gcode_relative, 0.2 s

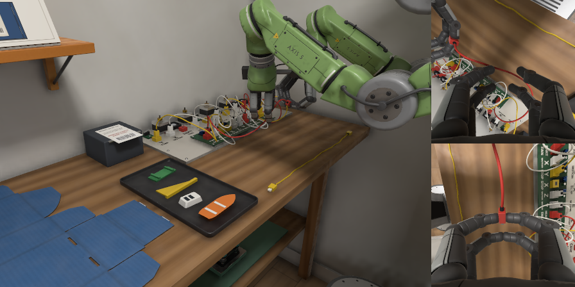R 420 -35 116, 14 26 -96, 99 -7 12, 5, tips 18 -11 130, 18 10 130, -18 6 130, -18 -6 130. L 421 116 140, 12 -35 -93, -43 82 -37, 37, tips 18 30 146, 18 -22 146, -18 -21 147, -18 18 146. Base. Camera -28 831 416, 60 -69 -41, -75 -66 1

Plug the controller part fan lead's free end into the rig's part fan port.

T1 G91 G1 X13.5 Y11.9 Z-4.1 A11.1 B-3.6 C0.5 S0.0
T1 M100 (index) 0.0 2.0 1.8
T1 M100 (middle) 0.0 3.0 0.9
T1 M100 (ring) 0.0 -2.0 1.0
T2 G91 G1 X3.6 Y-14.9 Z12.2 A-4.3 B2.8 C10.4 S37.2
